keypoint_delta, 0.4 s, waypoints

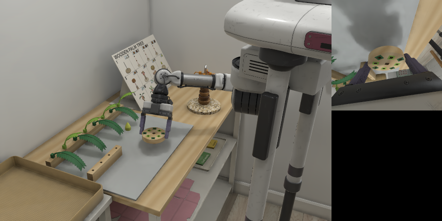R -53 696 1141, -16 85 -50, 95 0 -30, 93. Base. Camera 774, 0 46 89, 100 1 0

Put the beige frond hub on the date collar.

R580448527561500447550498543
